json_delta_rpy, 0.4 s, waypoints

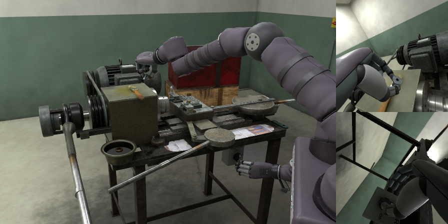R 365 -423 681, 69 -69 -21, 71 71 0, 40, tips 15 15 139, 21 69 141, 4 69 140, -12 70 136, -27 73 121. L 797 -268 1113, 36 -32 -88, -90 13 -42, 0, tips 15 -31 139, 15 -52 140, 7 -37 66, -9 -37 57, -23 -35 52. Camera 248 808 1439, 35 -86 -38, -92 -38 0

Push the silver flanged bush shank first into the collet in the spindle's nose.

{"right": {"position": {"x": 0.0, "y": -0.1, "z": 0.0}, "thumb": {"thumb_x": 0.5, "thumb_y": 0.2, "thumb_z": 0.3}, "index": {"index_x": 0.0, "index_y": 0.2, "index_z": 0.0}, "middle": {"middle_x": 0.0, "middle_y": -0.7, "middle_z": 0.2}, "little": {"little_x": 0.0, "little_y": -0.1, "little_z": 0.0}}, "left": {"position": {"x": -34.1, "y": -36.5, "z": -4.8}, "rotation": {"roll": 16.2, "pitch": -4.3, "yaw": -12.5}, "thumb": {"thumb_x": 1.1, "thumb_y": -8.9, "thumb_z": -2.0}, "index": {"index_x": 1.2, "index_y": 9.0, "index_z": -3.7}, "middle": {"middle_x": -0.1, "middle_y": 0.8, "middle_z": 0.4}, "ring": {"ring_x": 0.0, "ring_y": 0.0, "ring_z": -0.1}, "little": {"little_x": 0.0, "little_y": 0.0, "little_z": -0.1}}}
